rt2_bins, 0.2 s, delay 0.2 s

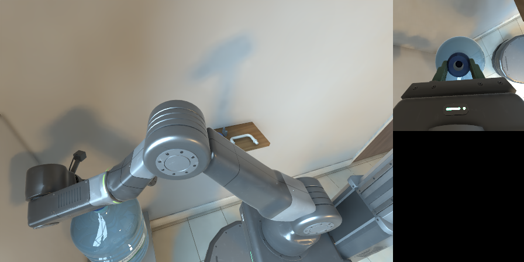R 704 -136 846, -5 -42 -91, -99 13 0, 51. Base. Camera 402 235 1465, -8 -74 -67, -100 5 6

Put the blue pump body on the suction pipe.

0 128 128 127 128 128 128 160 128 128 128
